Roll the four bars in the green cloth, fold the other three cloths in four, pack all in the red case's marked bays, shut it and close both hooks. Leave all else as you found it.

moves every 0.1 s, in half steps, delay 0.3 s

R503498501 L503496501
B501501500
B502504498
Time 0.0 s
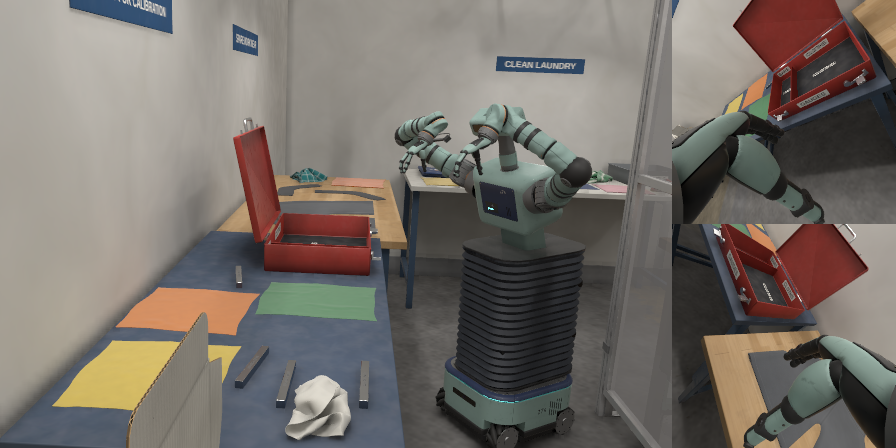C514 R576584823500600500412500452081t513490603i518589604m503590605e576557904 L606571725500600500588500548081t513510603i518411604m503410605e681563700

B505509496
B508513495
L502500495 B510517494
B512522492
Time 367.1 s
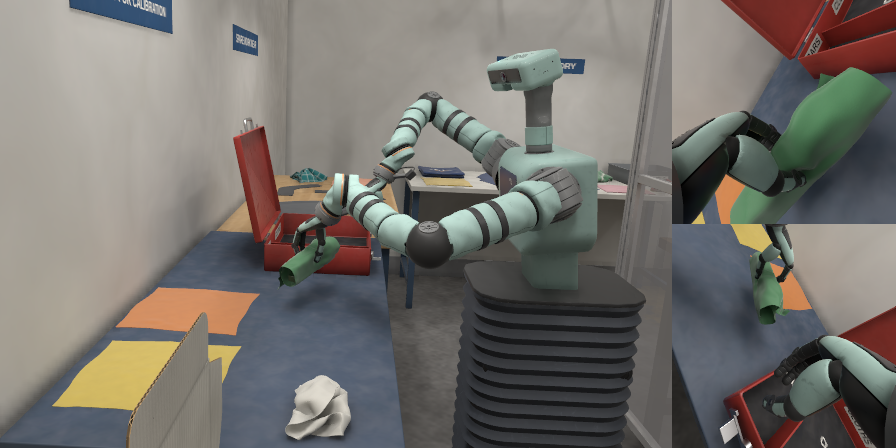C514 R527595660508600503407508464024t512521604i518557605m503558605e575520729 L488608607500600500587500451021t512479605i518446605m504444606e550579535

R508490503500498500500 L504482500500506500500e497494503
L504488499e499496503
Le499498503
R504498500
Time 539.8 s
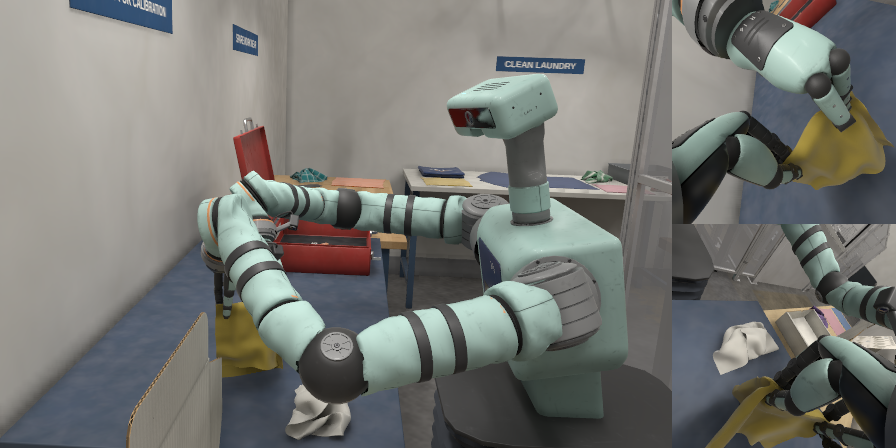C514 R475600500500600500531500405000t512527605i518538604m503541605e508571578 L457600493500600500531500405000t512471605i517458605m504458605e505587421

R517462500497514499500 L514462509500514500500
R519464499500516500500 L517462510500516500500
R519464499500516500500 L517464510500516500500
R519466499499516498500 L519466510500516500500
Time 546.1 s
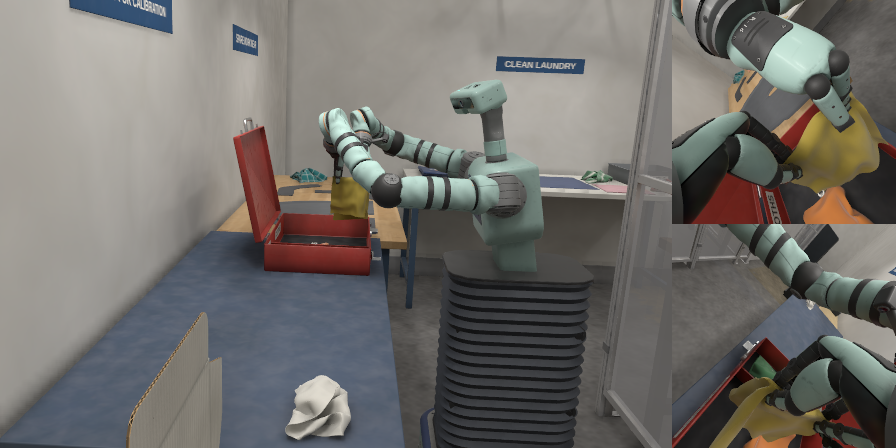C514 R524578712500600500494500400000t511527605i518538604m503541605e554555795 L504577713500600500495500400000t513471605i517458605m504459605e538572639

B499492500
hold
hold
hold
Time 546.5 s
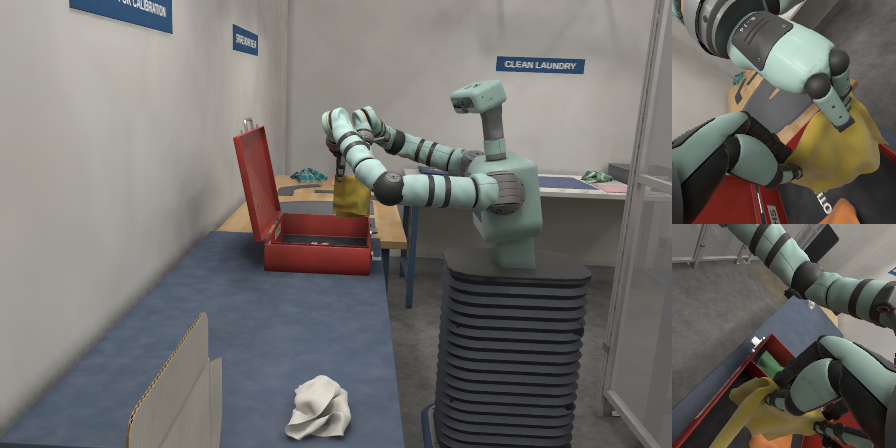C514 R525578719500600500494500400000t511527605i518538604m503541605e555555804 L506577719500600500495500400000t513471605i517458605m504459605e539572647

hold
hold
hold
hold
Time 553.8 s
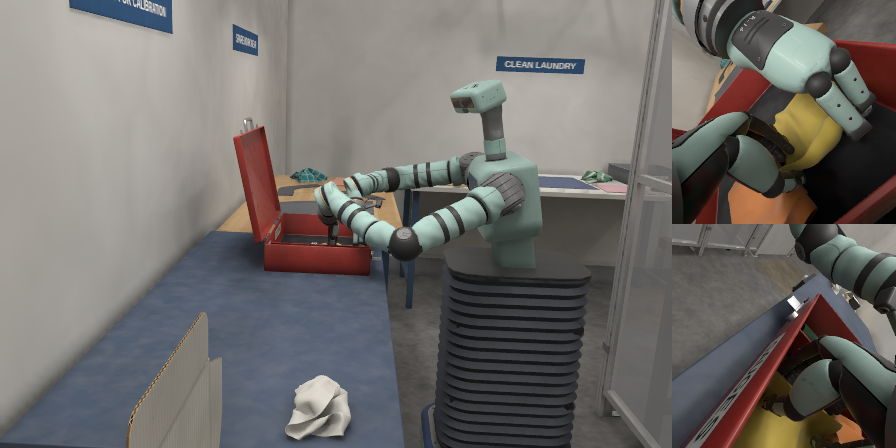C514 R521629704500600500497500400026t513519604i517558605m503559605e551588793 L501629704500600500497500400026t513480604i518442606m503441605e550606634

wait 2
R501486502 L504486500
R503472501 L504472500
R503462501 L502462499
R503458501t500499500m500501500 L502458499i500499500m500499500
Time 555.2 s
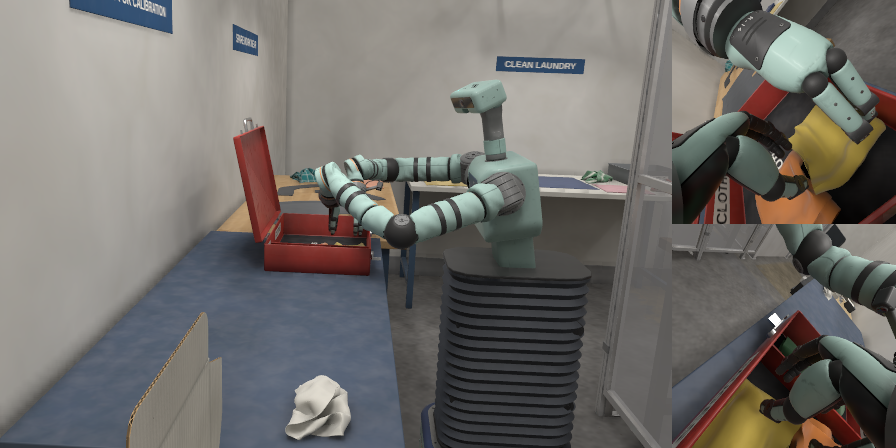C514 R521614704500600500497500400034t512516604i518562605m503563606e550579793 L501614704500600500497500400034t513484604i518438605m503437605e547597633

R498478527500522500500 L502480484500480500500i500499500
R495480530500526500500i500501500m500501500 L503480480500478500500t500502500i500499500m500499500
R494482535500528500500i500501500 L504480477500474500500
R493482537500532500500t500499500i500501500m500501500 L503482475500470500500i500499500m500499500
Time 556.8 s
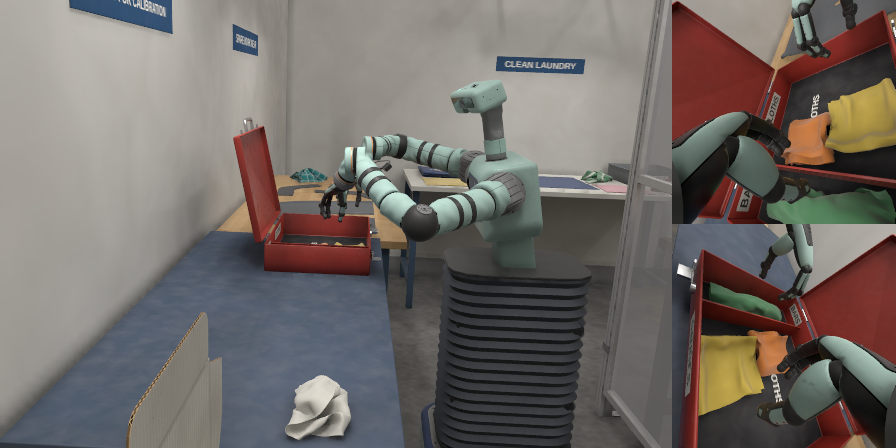C514 R514600733500600500423500436042t513512604i518567605m503567606e561560816 L501601684500600500569500427042t512488604i518433605m503433605e556586612

R498494512 L501492493500492500500
hold
hold
hold
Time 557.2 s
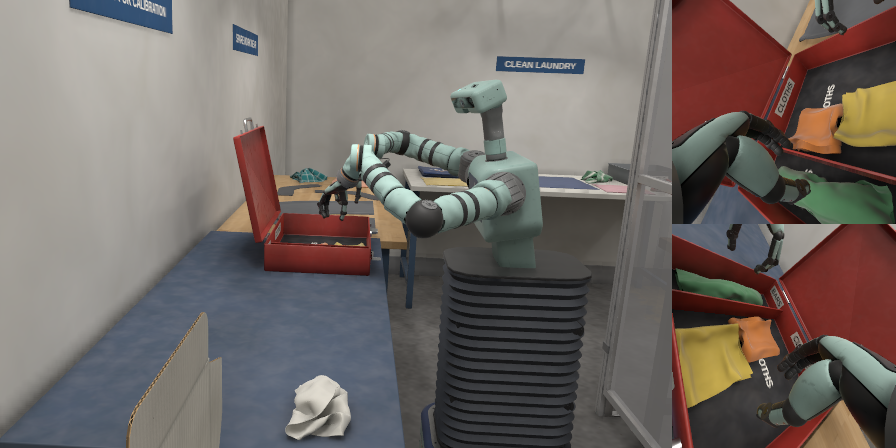C514 R513599738500600500413500451043t513512604i518567605m503567606e564557819 L502599680500600500580500440043t512488604i518433605m503432605e557583609

hold
hold
hold
L503498503
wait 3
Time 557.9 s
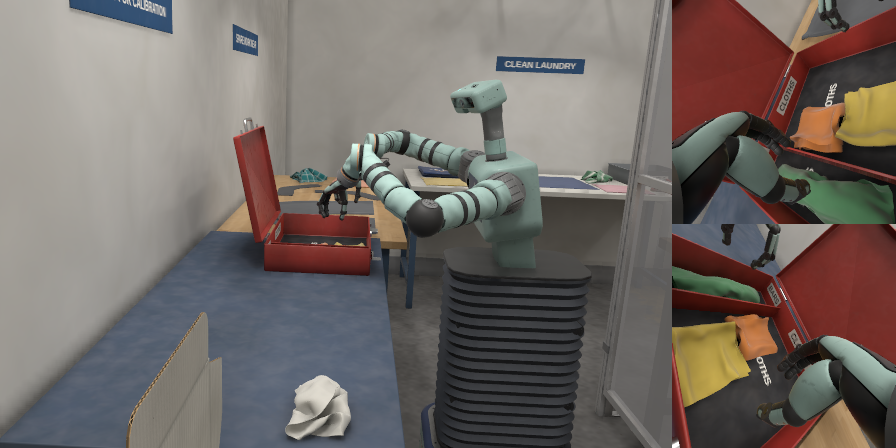C514 R513599739500600500412500452043t513512604i518567605m503567606e564556819 L501599680500600500580500440043t512488604i518433605m503432605e557583609

B500501500
B500505500
B501511500
B501518500
B501524501
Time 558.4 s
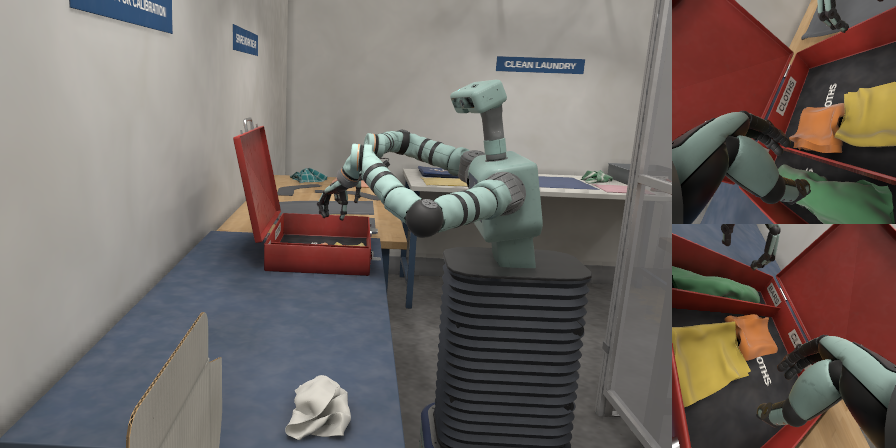C514 R513599739500600500412500452043t513512604i518567605m503567606e564556818 L502599680500600500580500440043t512488604i518433605m503432605e557583609

B502529501
B503534500
B503540500
B503545501
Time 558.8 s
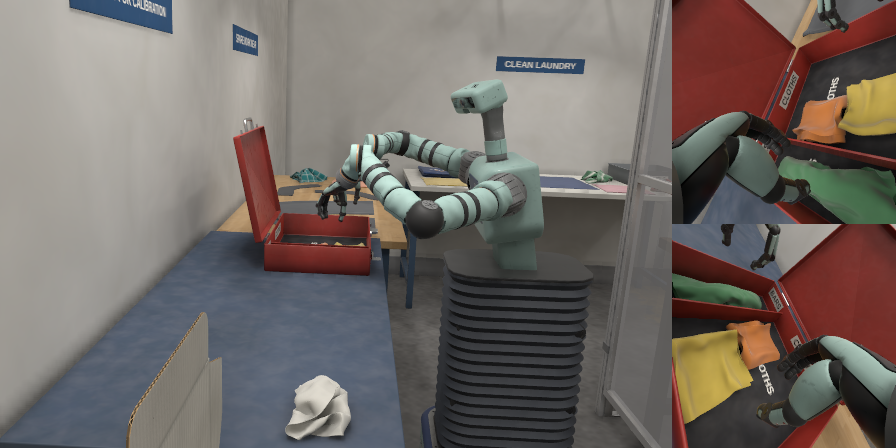C514 R512599732500600500412500452043t513512604i518567605m503567606e562556811 L501599673500600500580500440043t512488604i518433605m503432605e557583601

B503549501
B503554501
B503558501
B504561502
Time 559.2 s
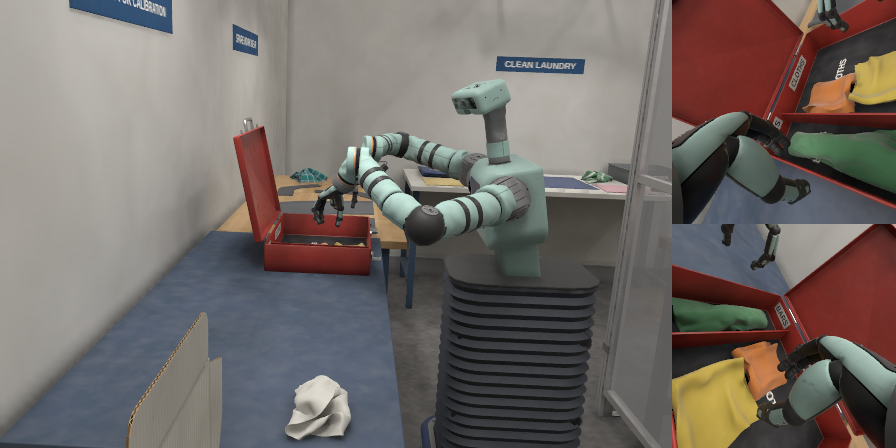C514 R509599715500600500412500452043t513512604i518567605m503567606e560556794 L498599656500600500580500440043t512488604i518433605m503432605e554583584

B504564502
R502498499 B504567501
B505569501
B505571501
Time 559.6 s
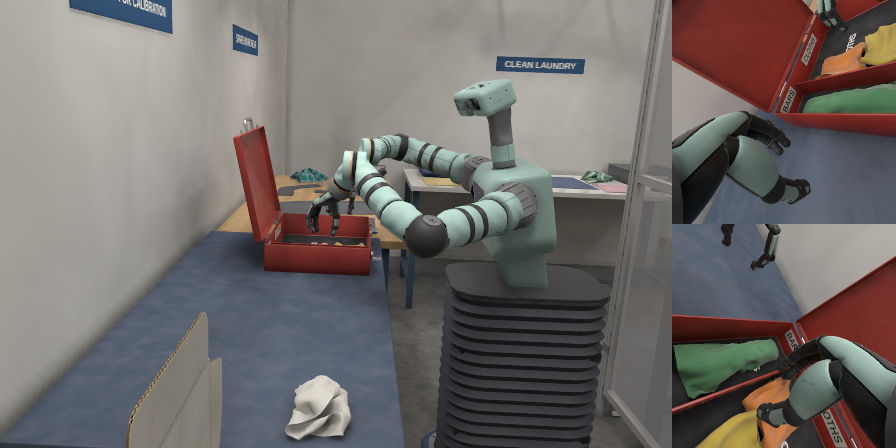C514 R506599689500600500413500451043t513512604i518567605m503567606e556556769 L495599630500600500580500441043t512488604i518433605m503432605e551583559

B504572501
B504573502
B505573502
B505572501
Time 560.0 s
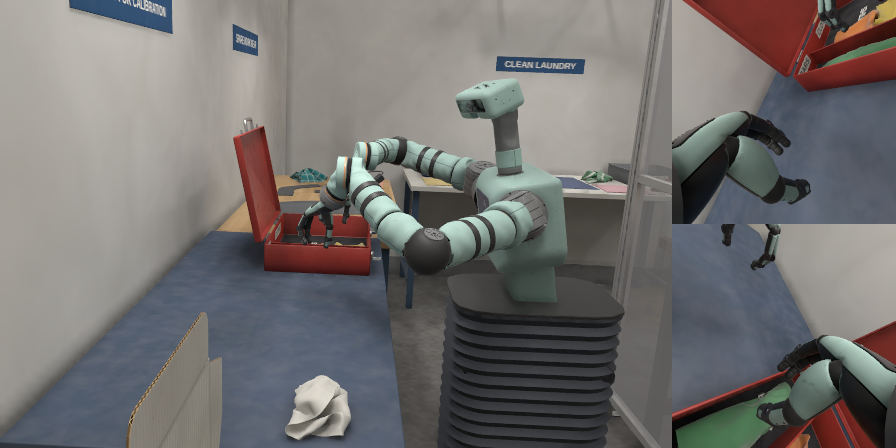C514 R502599658500600500413500451043t513512604i518567605m503567606e552556738 L491599600500600500581500441043t512488604i518433605m503432605e548583529

B504571501
B504571501
B505569501
B504566502
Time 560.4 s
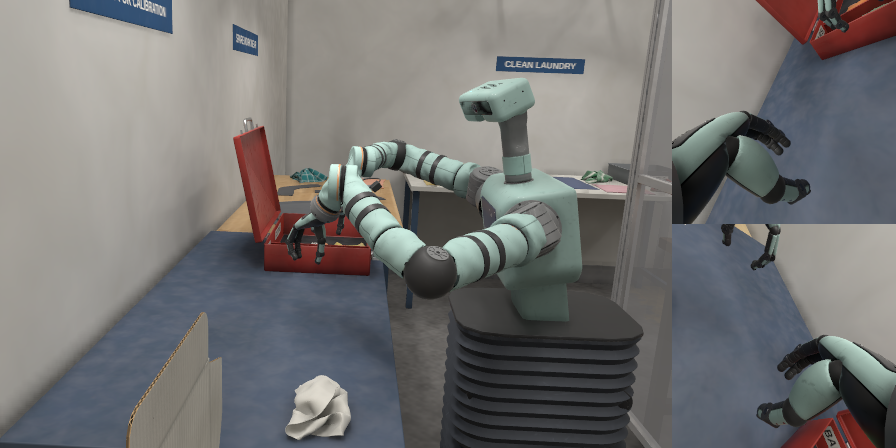C514 R498599625500600500413500451043t513512604i518567605m503567606e547556706 L487599567500600500581500441043t512488604i518433605m503432605e544583497

B504563502
B504560501
B504556501
L503496503 B503551501
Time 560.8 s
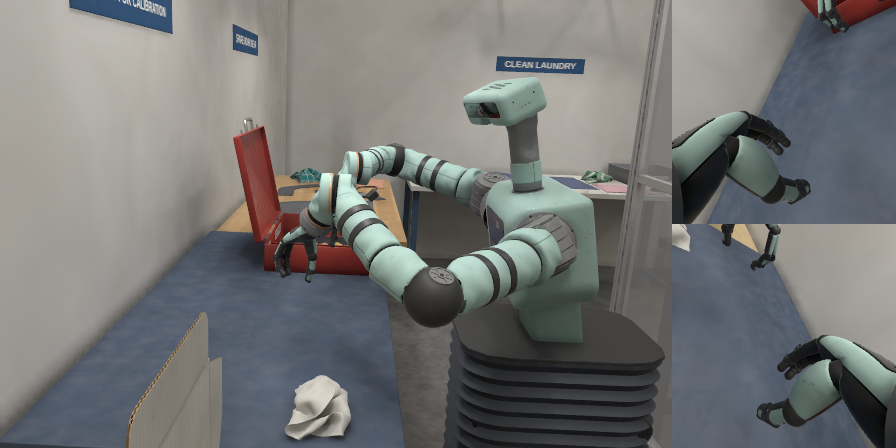C514 R494599595500600500413500450043t513512604i518567605m503567606e543556676 L484599536500600500581500442043t512488604i518433605m503432605e541583466

B503548501
B503543501
B502537500
B502532500
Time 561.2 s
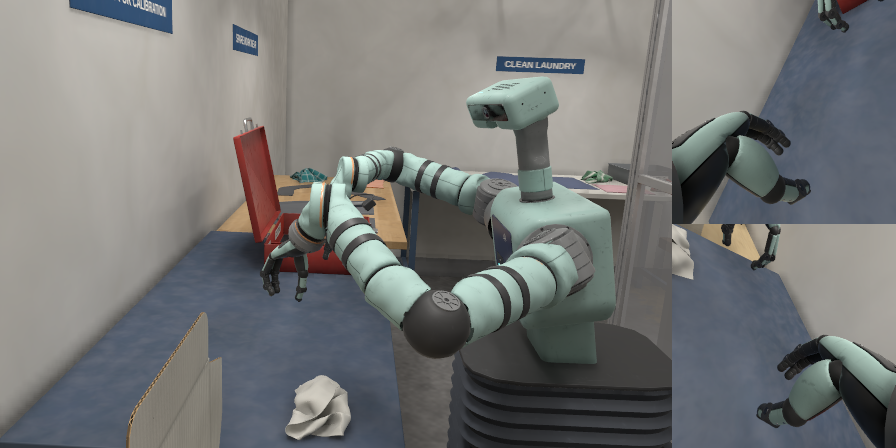C514 R491599569500600500413500450043t513512604i518567605m503567606e540556651 L481599510500600500581500442043t512488604i518433605m503432605e538583441

B502527501
B501521501
B501515500
B501509500
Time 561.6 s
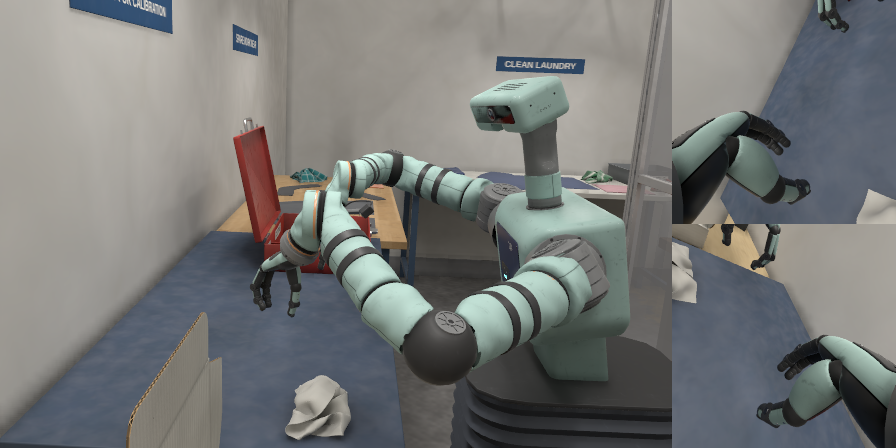C514 R489599552500600500413500450043t513512604i518567605m503567606e538556634 L479599493500600500581500442043t512488604i518433605m503432605e536583424

hold
hold
hold
hold
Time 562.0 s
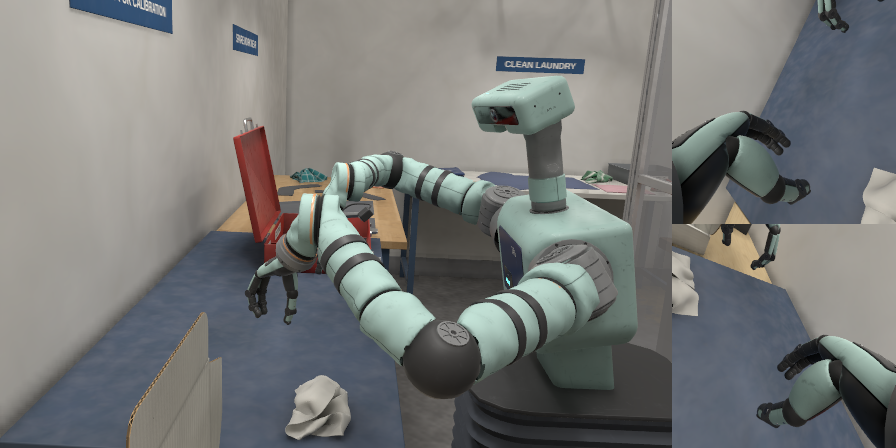C514 R488599545500600500413500450043t513512604i518567605m503567606e537556627 L478599486500600500582500442043t512488604i518433605m503432605e536583417

hold
R504500490500504500500 L507498491500504500500
R509502484500510500500 L513500484500510500500
R511504478500514500500 L517500478500514500500
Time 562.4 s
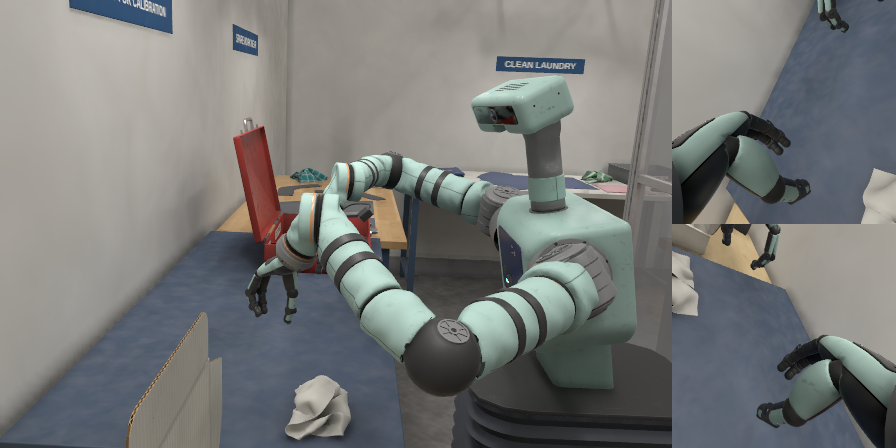C514 R488599545500600500413500450043t513512604i518567605m503567606e537556626 L478599487500600500582500442043t512488604i518433605m503432605e536583416

R511506474500516500500t500501500i500499500m500499500 L519502473500516500500
R513506469500518500500 L520502470500518500500
R513508467500520500500 L522502468500520500500i500501500m500501500
R514508464501520502500t500501500i500499500 L524504464500520500500
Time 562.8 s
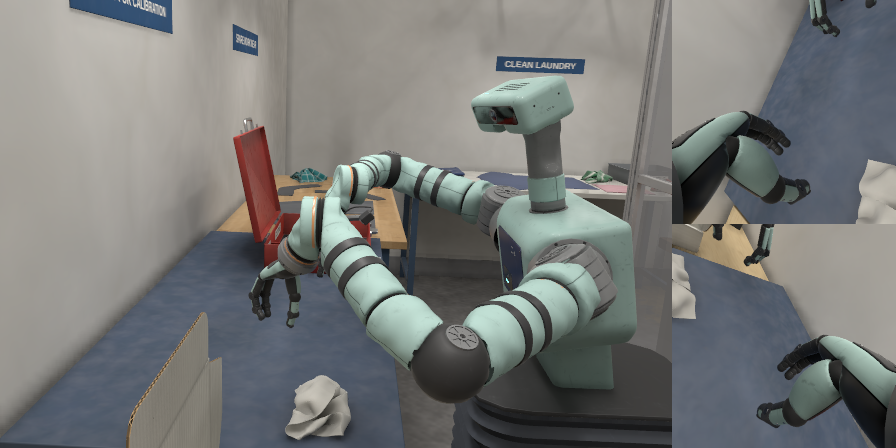C514 R489600542500600500410500456043t513512604i518567605m503567606e535556623 L480599483500600500578500437043t512488604i518433605m503432605e539583414

R516508464501522502500m500499500 L526504462500522500500
R516508464500522500500t500505500i500497500m500498500 L526504462500522500500
R515510462500524500500t500502500i500498500 L526504462499522498500
R517510461500524500500t500503500i500497500m500498500 L526504462499524498500
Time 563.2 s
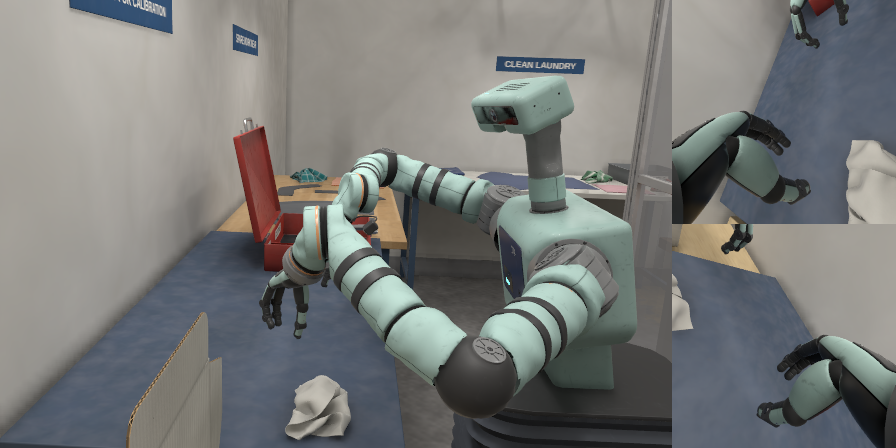C514 R492602535500600500405500469042t513512604i518566605m503566606e531553615 L485600476500600500568500426043t512488604i518433605m503433605e545585408

R517510461500524500500t499500500i500499500 L526504462500524500500t500499500
R516508464500522500500 L526504464500522500500
R516508464498522501500 L526504464497522499500
R514508466498522501500 L525504466497522499500i500501500m500501500e520506490
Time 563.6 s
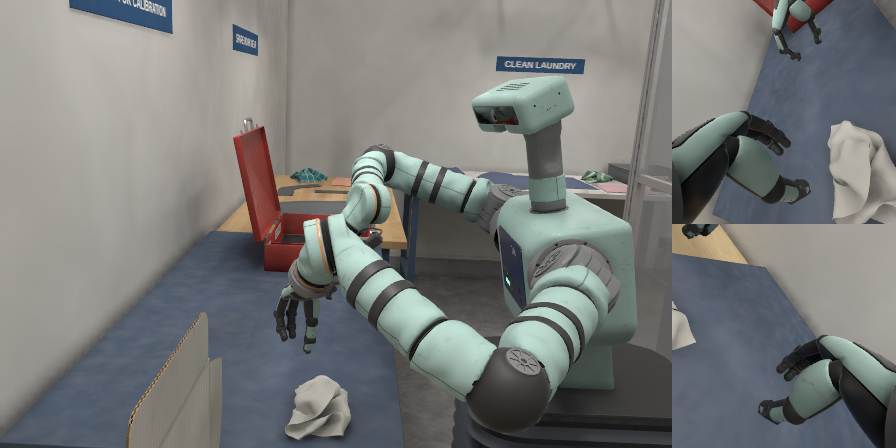C514 R494605526500600500401500487037t513515604i518564605m503564606e528550603 L490602467500600501554501416042t512488604i518433605m503433605e553585403

R513508469500520500500t500501500i500499500m500499500 L522504470499520498500e517510493
R512508471500518500500 L520502470500518500500
R511506474501516502500 L519500473500516500500
R513504478500514500500 L517502478499514498500
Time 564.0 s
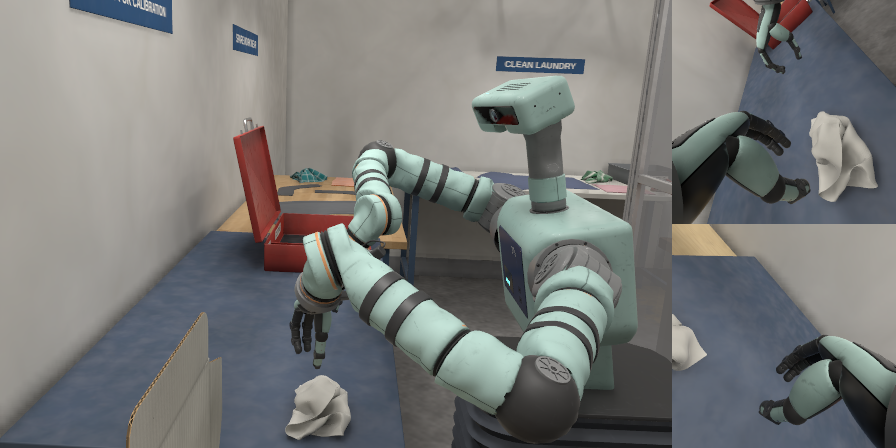C514 R497607517500600500400500504036t512515604i518563605m503563606e526547590 L495604459500600500538500408041t512488604i518433605m503433605e559586399

R510502483500510500500 L513502484499512498500
R505500491 L508498493
R502498499498502501500
L503496503498500501500
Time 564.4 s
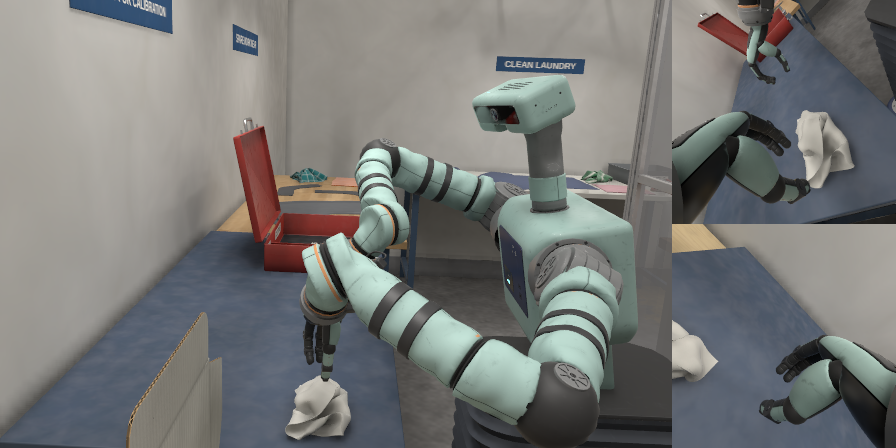C514 R500609511500600500401500517034t512516604i518563605m503563606e527545579 L499605452500600501526501404041t512488604i518434605m503434605e563586398

hold
B500500501
B496494510
B488484526
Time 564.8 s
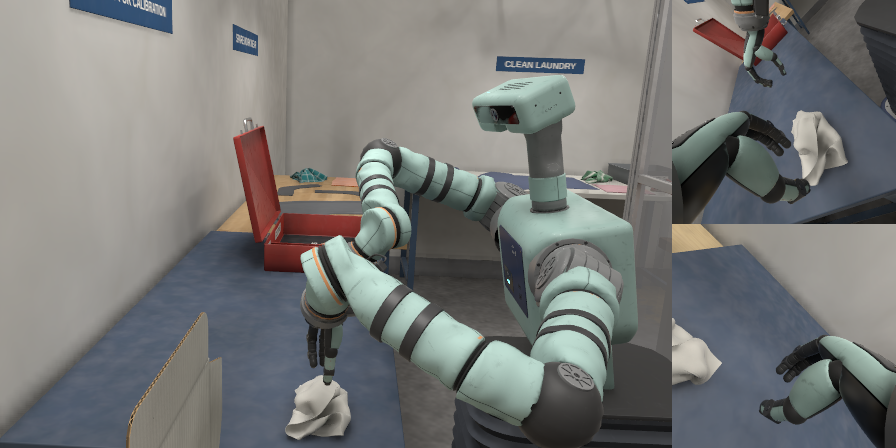C514 R500610510500600500402500520034t512516604i518563605m503563606e527544577 L500605451500600500523500403041t512488604i518434605m503434605e563586397

B481473542
R513490510 B476465554
B473460562
B473460562
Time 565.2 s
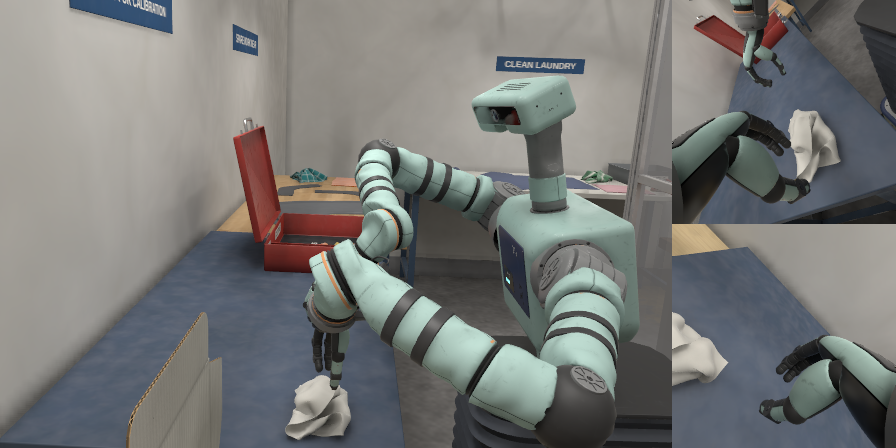C514 R502611507501600500401501516034t512516604i518563605m503563606e527544577 L504606449501600501527500404041t512488604i518434605m503434605e571586398

B476464556
B481471545
B487481530
L499500496
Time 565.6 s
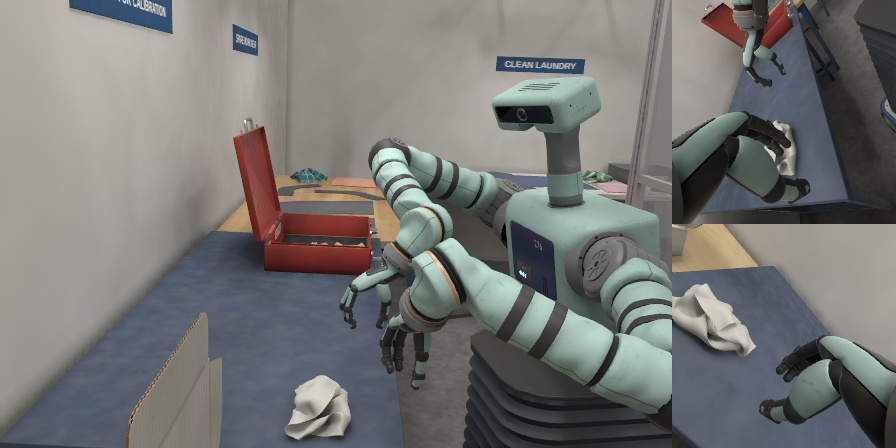C514 R520609506500600499400500498034t512516604i518563605m503563606e531544577 L532604448499600500544500410041t512488604i518434605m503434605e605586408

hold
hold
hold
hold
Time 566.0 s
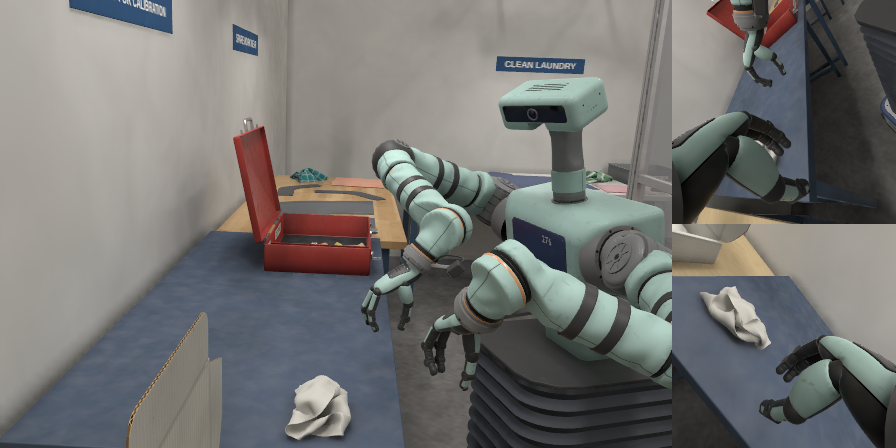C514 R527610505500600499401500489034t512516604i518563605m503563606e532545577 L545605449500600500552500415041t512488604i518434605m503434605e622586416

hold
hold
hold
R499498503 L498498501
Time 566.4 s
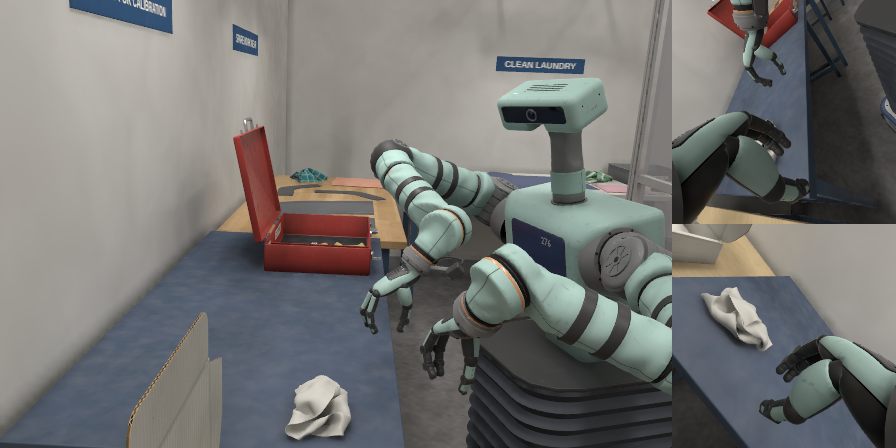C514 R527610504500600500401500489034t512516604i518563605m503563606e532544577 L545605448500600500552500415041t512488604i518434605m503434605e622586416

R496496512500496500500 L492496507501494502500
R492494523500494500500 L486494512501488502500
R488492530500492500500 L478492515503484501500t501496500i500503500m500502500
R486492534500490500500 L473494517503482503500t500498500i500502500
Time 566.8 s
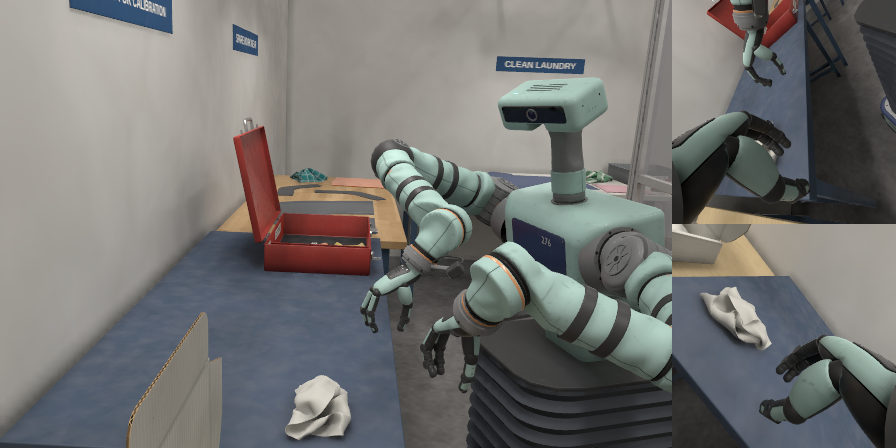C514 R527610504500600500401500489034t512516604i518563605m503563606e532544577 L545605448500600500552500414041t512488604i518434605m503434605e622586416

R483494539500488500500 L468496517503480503500t500497500i500502500
R482492542500488500500 L465494516503478503500t500500501
R479492545500488500500 L462492519503476503500t500497500i500502500m500501500
R478492548500486500500 L460492523502476506500t500499500i500501500
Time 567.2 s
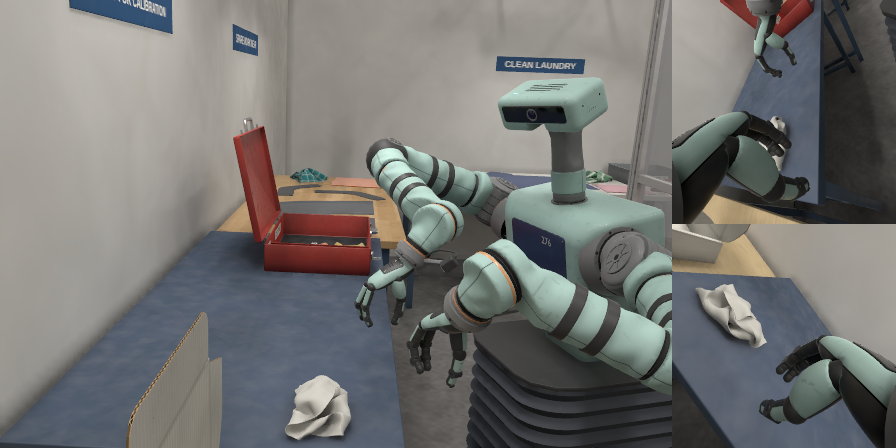C514 R524609510500600500401500483034t512516604i518563605m503563606e530545584 L540605451499600502561502421037t513485604i518436605m503436605e619587417

R477492550500486500500 L457492522502474506500
R477490550500486500500 L457492522502472506500
R475490551500486500500 L456492524503472507500t500496500i500503500m500502500
R476492553500484500500 L456494524503472507500t500499500i500501500
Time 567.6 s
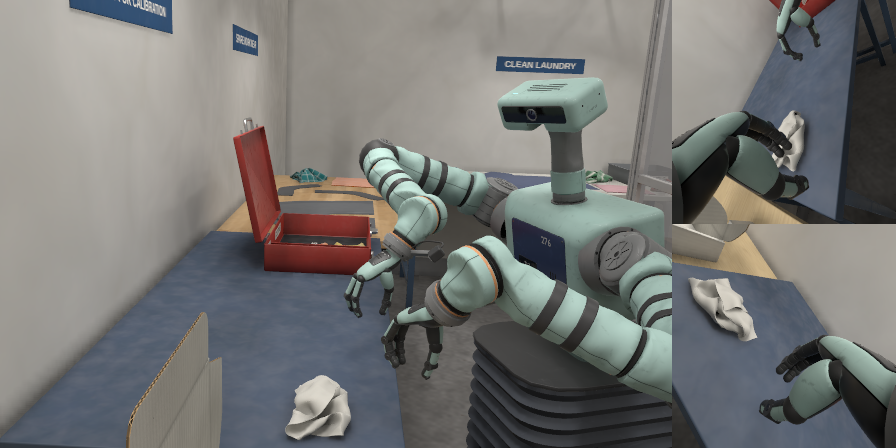C514 R520608518500600499403500475034t512516604i518563605m503563606e527547597 L532604454497600504573505431035t513484604i518437605m503436605e613588418

R476492553500484500500 L456494524502470506500t500497500i500502500
R475492551502484499500 L456494524502468506500t500500501m500501500
R475490551502484499500 L458494523503470507500t500500501
R476490548500484500500 L460492525501470508500t500501500i500499500
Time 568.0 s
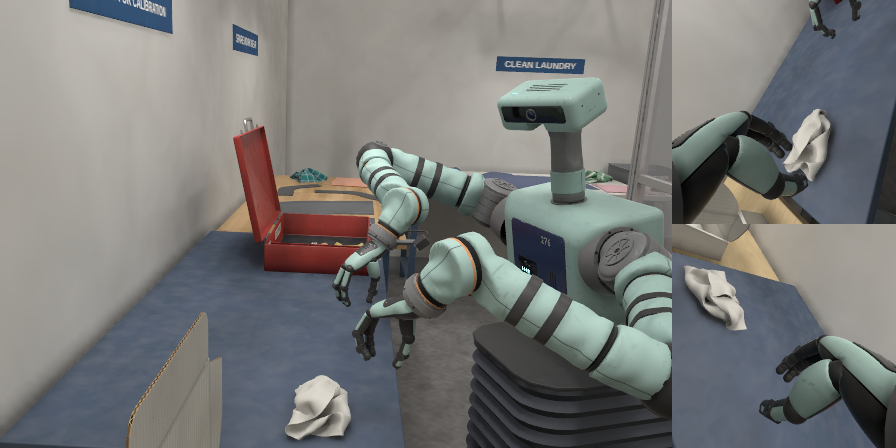C514 R514606530500600499407500462034t512516604i518563605m503563606e526549613 L520603459492600505586510450031t513482604i518439605m503438605e607589420

R477492546500484500500 L465492525501470508500t500500499i500501500m500501500
R477494546500484500500 L467494524501470508500t500499499e461512522
R478492541500484500500 L470496523501470508500t500499500m500501500
R478494537500484500500 L472494522501470508500t500499500i500501500m500501500
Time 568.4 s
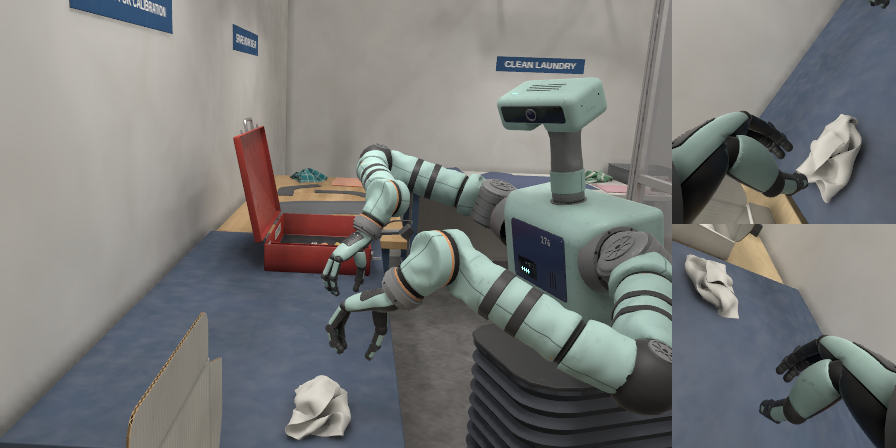C514 R508605541500600500413500451034t512516604i518563605m503563606e528552627 L510602464487599504595514472030t513482605i518440605m503439605e599589423

R480494532500484500500 L478494520499472509500t500497500i500502500m500501500
R483494528500484500500 L484494519499474509500t500499500i500501500m500501500
R486496523500486500500 L490496519499474509500t500496500i500502500m500501500
R488496518500486500500 L495498519499476507500t499500500i500500501
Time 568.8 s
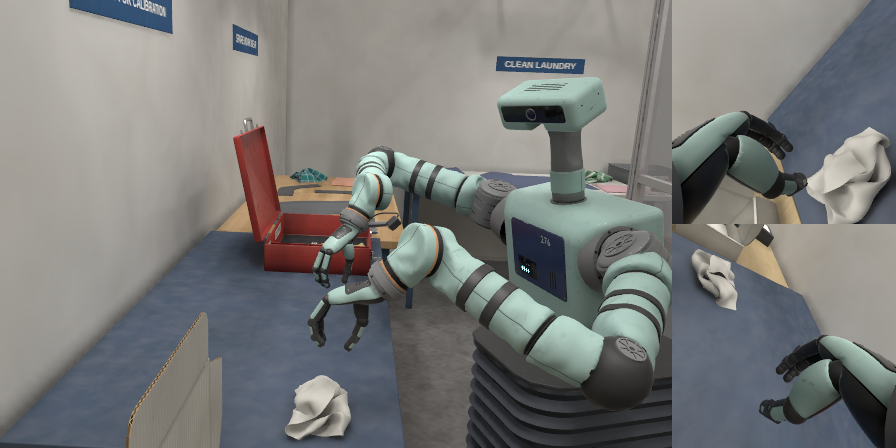C514 R503604550500600500420500440034t512516604i518563605m503563606e532555638 L503602468481598502598519494028t513481604i518441605m503440605e591590427

R488496513500486500500 L500498517499476507500t500501500i500499500
R487496510500488500500 L502498516497476510500t500501500i500499500
R488498509500488500500 L504500516497476510500
R490498508500486500500 L506502515497476508500
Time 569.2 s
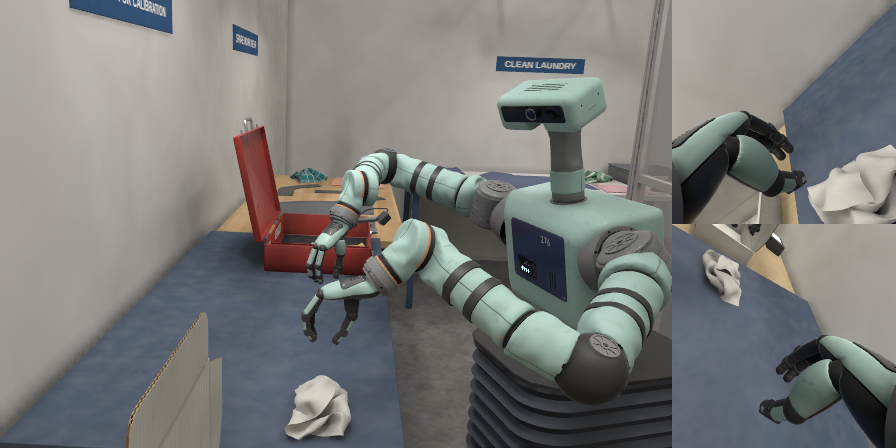C514 R499604555500600500427500431034t512516604i518563605m503563606e535556643 L500601472475597497596525513024t513478604i518442605m503441605e586591431

R490498508498486501500 L506504515495476509500
R490498508498486501500 L507504517496478510500i500501500
R490496508500486500500 L507506517496476510500m500501500
R490498508500486500500 L507508517496476510500
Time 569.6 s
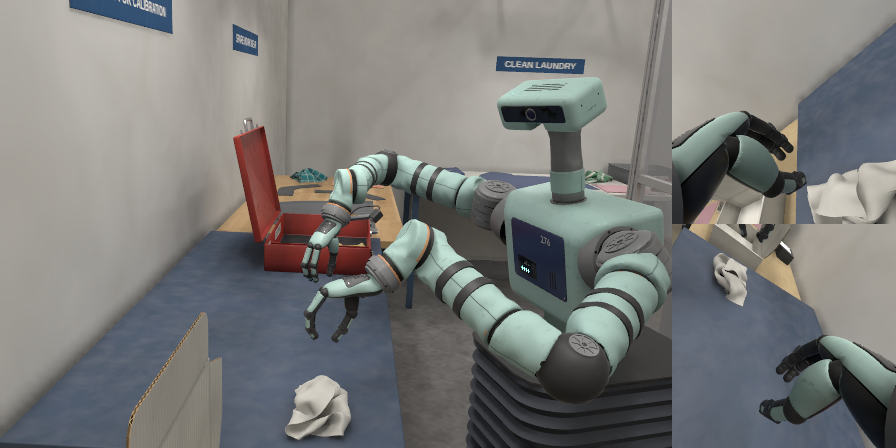C514 R496604557500600500435500424034t512516604i518563605m503563606e535558645 L500602475470595490590532530026t513479604i518441605m503441605e581593434

R490500506500486500500 L507510517494476511500
R491498506501486502500 L507510517493476509500
R493496505501486502500 L507510517491476510500t500499500
R493498505500486500500 L509510516491476510500
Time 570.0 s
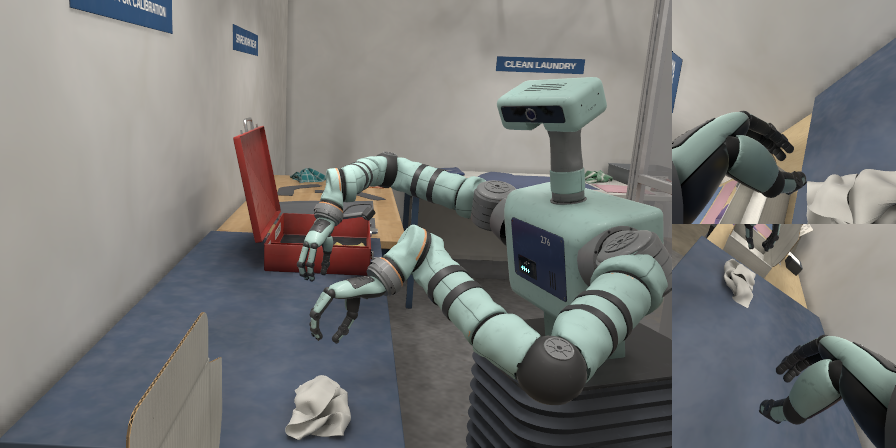C514 R493604559500600500444500417034t512516604i518563605m503563606e536559646 L500604479465592481580540545025t513479604i518442605m503442605e577597440

R491498506500486500500 L508510514491476510500
R491498506500486500500 L506512515491478510500i500501500
R493498505500486500500 L508512514491478510500
R495498504500488500500i500499500m500499500 L508512514490478508500e497546557
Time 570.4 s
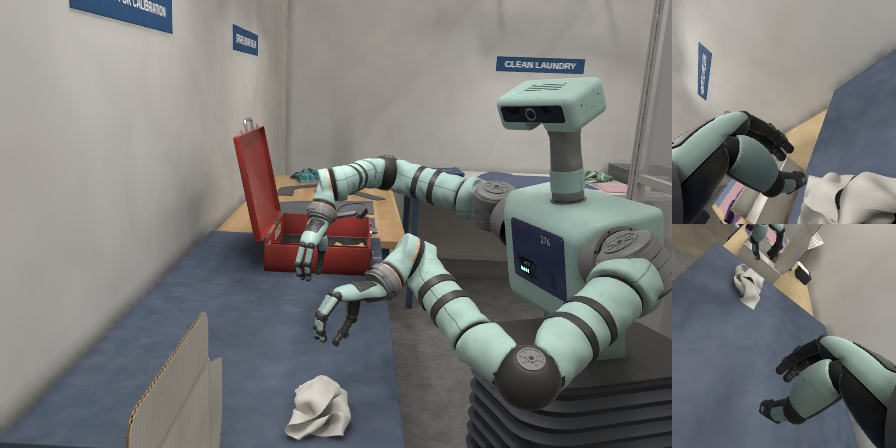C514 R491604560500600500453500412034t512516604i518563605m503563606e535561646 L501606482463588469568548556024t513479604i518442605m503442605e573605450

R494498502500488500500t500501500 L508510514490480508500e502542558
R494498502500488500500 L508510514490480508500e502534553
R495498504500488500500 L507512512490482506500m500501500e502528547
R495498504500488500500 L506512510490482506500e503524544
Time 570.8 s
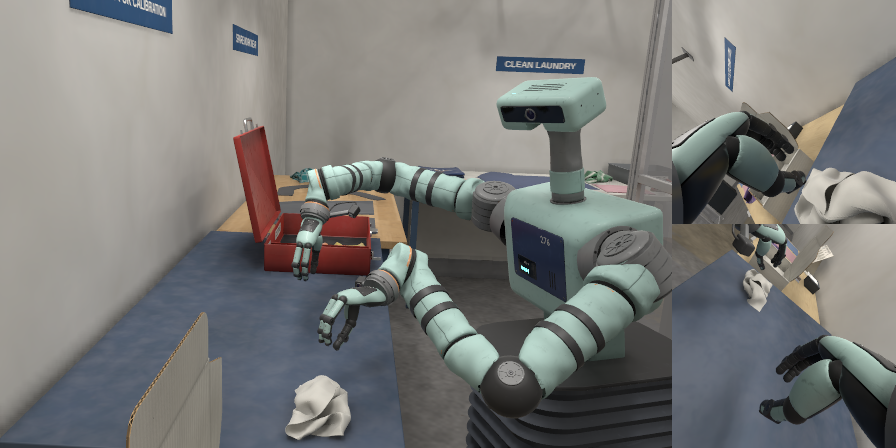C514 R489605561500600500462500407034t512516604i518562605m503562606e535563645 L502609484463583458554556563023t513479604i518443605m503442605e572615462

R494498502501490502500 L506510509490482506500e504518542
R496498501501492502500 L506508509491484506500e504514537
R498498501500492500500 L506508509493486505500e503512533
R498496501500492500500 L505506507493488505500e501508530
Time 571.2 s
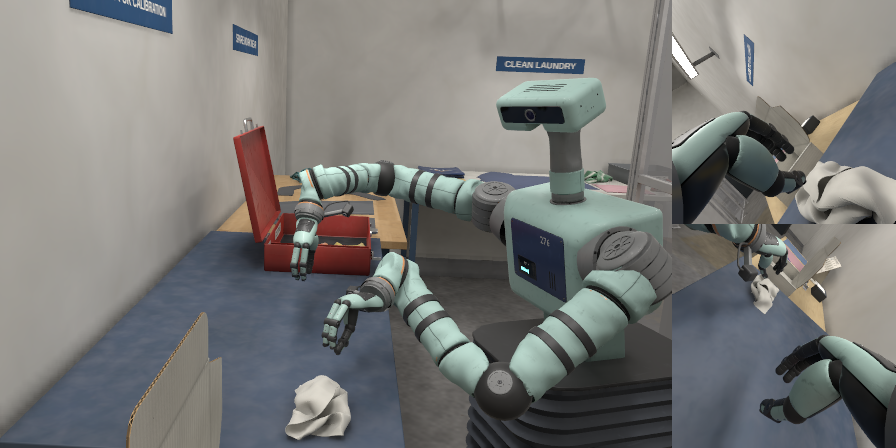C514 R487605562501600500471500404033t512517604i518562605m503562606e534564644 L504612487466577446542563565023t513479604i518443605m503443605e573623473

R496496501500492500500 L505506507493488503500
R498498501500494500500 L505504507494490502500
R500498500
R502496499501498502500 L502498499498498501500
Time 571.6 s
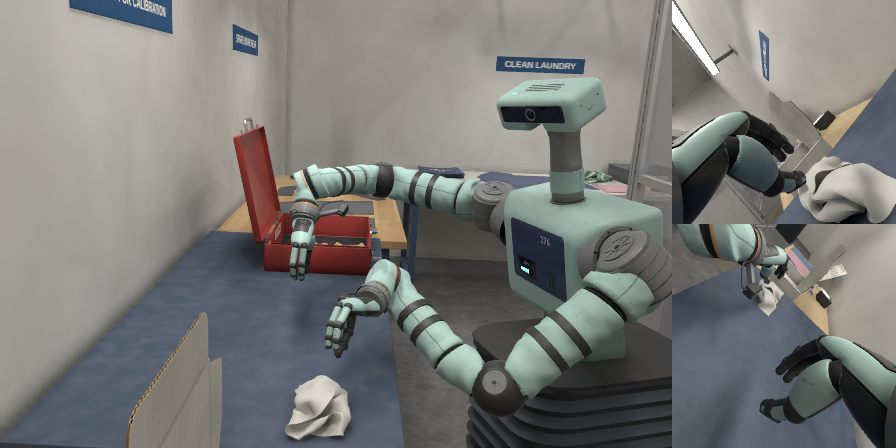C514 R486605563500600500478500403032t512517604i518562605m503562606e533565643 L504614489470573438532569565023t513479604i518443605m503443605e574626481

hold
R504496499500500500500
hold
hold
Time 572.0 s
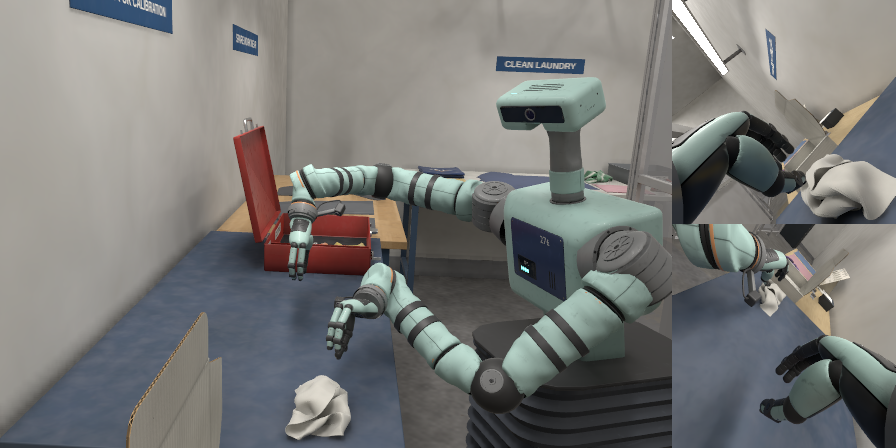C514 R485605563500600500481500402032t512517604i518562605m503562606e533566643 L504615490472570435528571565023t513479604i518443605m503443605e574627484

R503496497 L503498497
L504498494
hold
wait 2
L500502494
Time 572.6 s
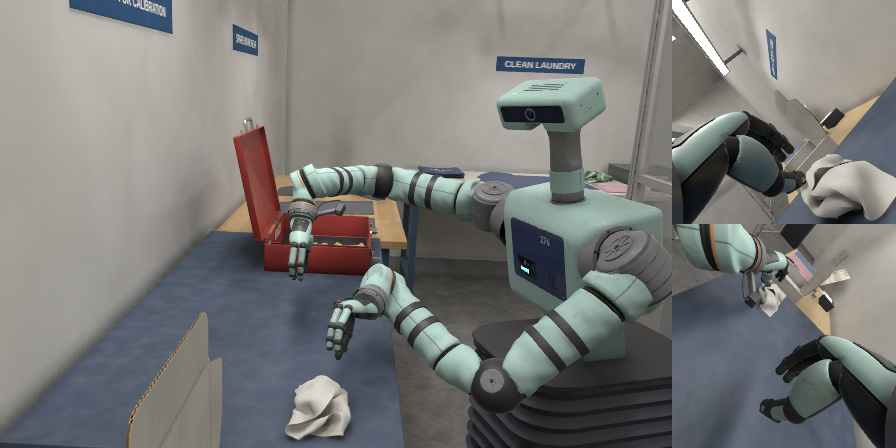C514 R485605563500600500481500402032t512517604i518562605m503562606e533566643 L505615489472570435528571565023t513479604i518443605m503443605e574627484

L496506489
L493510483e501502493
L494512481
L495512483
R504496499 L493510483
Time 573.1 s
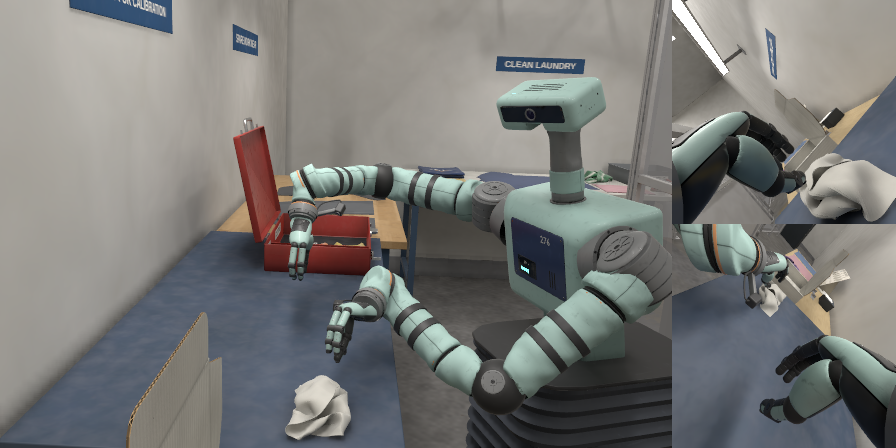C514 R485605563500600500481500402032t512517604i518562605m503562606e533566643 L504616488472570434528571565023t513479604i518443605m503443605e574626483

L495508483
L496506484
L496506484
L496504484
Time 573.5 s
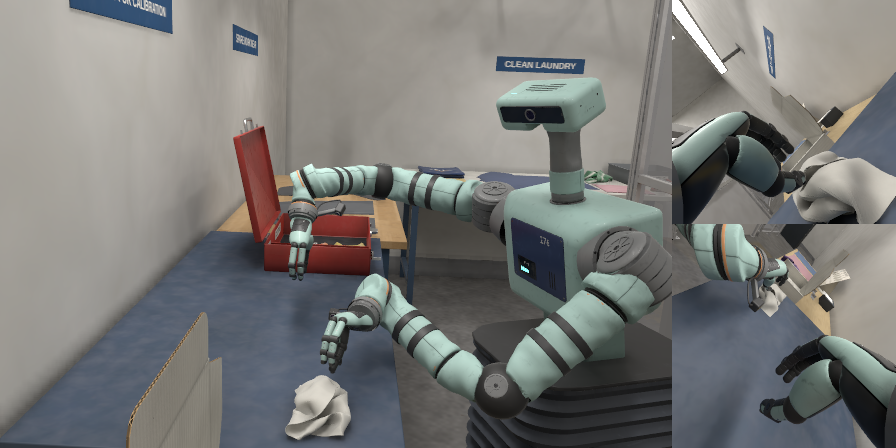C514 R485605563500600500481500402032t512517604i518562605m503562606e533566643 L502620484472570435528571565023t513479604i518443605m503443605e574627481

L499504486
L499504487
L497502488
L497500488
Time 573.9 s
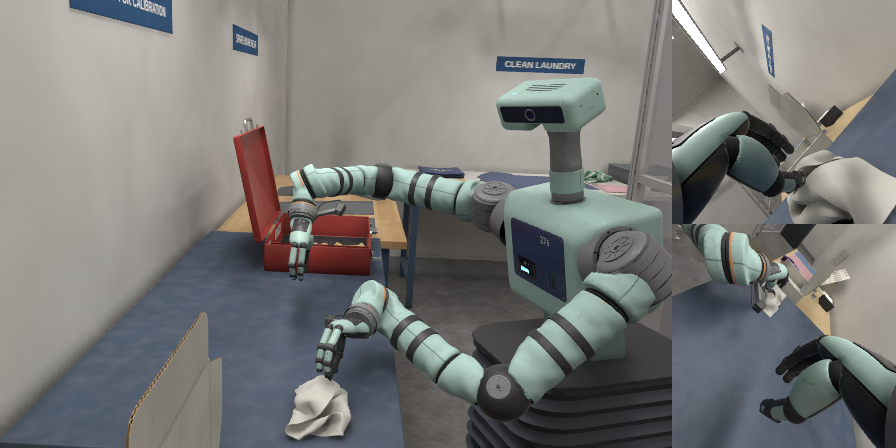C514 R485605563500600500481500402032t512517604i518562605m503562606e533566643 L500621481472570435528571565023t513479604i518443605m503443605e575626478

L498500490
L501500491
L502498495
hold
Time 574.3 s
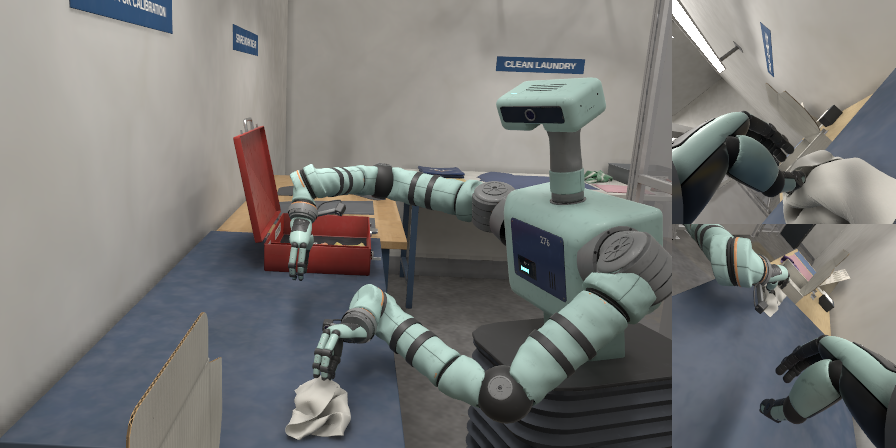C514 R485605563500600500481500402032t512517604i518562605m503562606e533566643 L499623479472570435528571565023t513479604i518443605m503443605e575626476

hold
Lt500495500i500505500m500505500
hold
Li500505500m500505500
Lt500496500i500505500m500505500
